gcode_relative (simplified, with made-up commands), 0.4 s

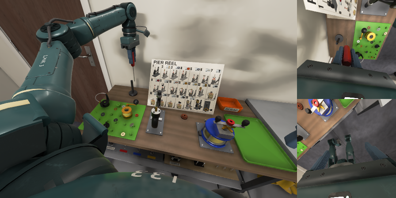R 317 -154 317, 0 0 -100, 0 -100 0, 110. L 508 474 275, 0 0 -100, -96 -27 0, 23. Base. Head 37 40. Camera 97 51 481, 61 46 -64, 60 -80 0

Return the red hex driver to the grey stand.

T2 G91 G1 X28.1 Y53.2 Z-13.1 A0.2 B0.2 C0.8 S0.4
